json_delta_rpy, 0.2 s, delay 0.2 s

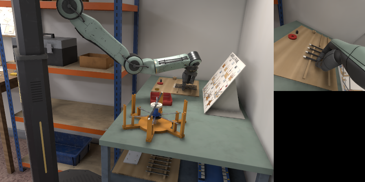R 758 -80 31, -6 19 -98, 78 62 7, 0, tips 19 46 148, 22 67 150, 8 53 82, -13 48 73. Base. Camera -207 -1142 470, 47 82 -32, 87 -49 3

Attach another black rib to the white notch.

{"arm": {"position": {"x": 0.1, "y": -0.1, "z": 10.9}, "middle": {"middle_x": 0.0, "middle_y": 0.0, "middle_z": -1.1}, "ring": {"ring_x": 0.0, "ring_y": 0.5, "ring_z": -1.6}}}
